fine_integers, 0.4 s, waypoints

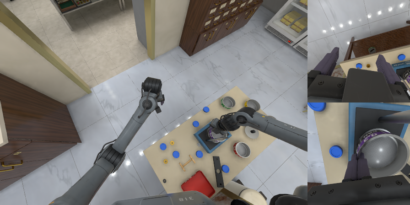R 293 -414 106, 0 0 -100, -74 -68 0, 5. L 462 -28 261, 0 0 -100, 0 -100 0, 94. Base. Camera 216 -6 912, 36 -4 -93, -11 -99 0
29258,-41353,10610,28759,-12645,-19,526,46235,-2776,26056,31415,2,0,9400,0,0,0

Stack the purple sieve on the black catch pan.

29264,-41368,10643,28744,-12635,-28,1626,46244,-2776,26060,31412,9,6,9400,53,-14,-1
